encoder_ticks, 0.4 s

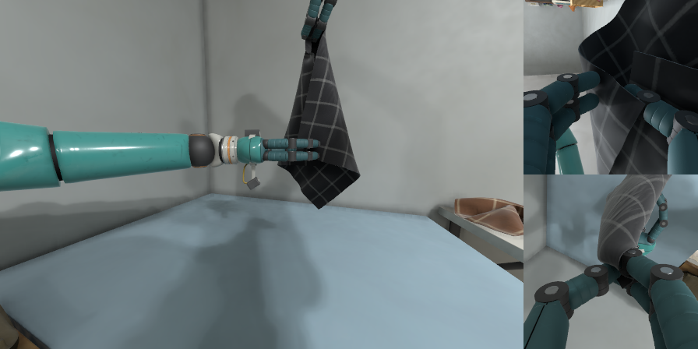R joints 134 60 -64 74 104 -102 -129, 559 -137 427, 31 20 -93, -95 4 -31, 0, tips 0 2 141, 12 1 146, -12 6 149. L joints 84 32 -54 69 -25 50 3, 549 -137 197, -16 -99 1, 99 -16 0, 21, tips 0 19 145, 12 -18 147, -12 -19 147. Torso joints 424. Base. Head -5 8. Camera 194 -8 197, 99 -9 -14, -9 -100 0
3572,2726,1317,2889,3237,892,582,0,0,2,141,12,1,146,-12,6,149,3008,2417,1429,2829,1764,2621,2082,21,0,19,145,12,-18,147,-12,-19,147,424,0,0,2048,1991,2140

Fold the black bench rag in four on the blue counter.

3572,2725,1316,2889,3236,891,582,0,0,22,128,12,-21,133,-12,-21,133,3008,2417,1429,2829,1764,2621,2082,13,0,14,145,12,-12,147,-12,-13,147,424,0,0,2048,1992,2140
